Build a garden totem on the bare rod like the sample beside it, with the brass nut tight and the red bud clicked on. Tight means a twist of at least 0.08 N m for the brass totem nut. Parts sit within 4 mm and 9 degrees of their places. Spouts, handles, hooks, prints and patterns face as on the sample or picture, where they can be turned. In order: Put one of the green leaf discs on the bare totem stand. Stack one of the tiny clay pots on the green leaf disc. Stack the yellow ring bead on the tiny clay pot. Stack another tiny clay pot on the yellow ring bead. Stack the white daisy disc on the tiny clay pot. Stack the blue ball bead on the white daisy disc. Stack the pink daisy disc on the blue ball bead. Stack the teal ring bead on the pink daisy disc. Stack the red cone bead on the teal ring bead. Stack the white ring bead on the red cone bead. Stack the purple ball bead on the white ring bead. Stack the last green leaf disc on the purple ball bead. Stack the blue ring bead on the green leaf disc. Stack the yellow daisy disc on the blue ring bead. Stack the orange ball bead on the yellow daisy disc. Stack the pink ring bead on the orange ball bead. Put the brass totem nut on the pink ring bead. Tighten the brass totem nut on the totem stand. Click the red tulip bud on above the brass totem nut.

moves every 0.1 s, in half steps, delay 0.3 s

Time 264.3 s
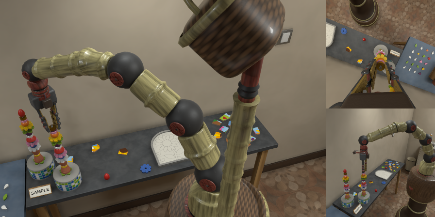C540 R378733497500600500413500450026e469635452

R506498500502612501500
R506498500500612500500
R506498500500606500500
R506498500500580500500
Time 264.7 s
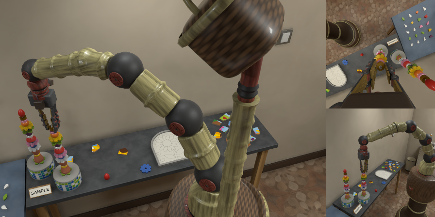C540 R378733497500600500402500519026e469635452

R506498500500554500500
R506498500500540500500
R506498500500538500500
R506498500500536500500
